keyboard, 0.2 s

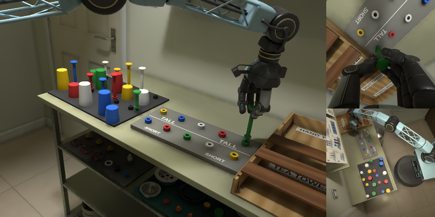R 315 381 795, -1 99 11, -10 -11 99, 10, tips 0 -16 175, 30 11 176, 0 17 178, -30 11 176. Camera 540, 3 44 90, 100 -6 0

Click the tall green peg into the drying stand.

> d1 f5 x9 thumb 0 -1 1
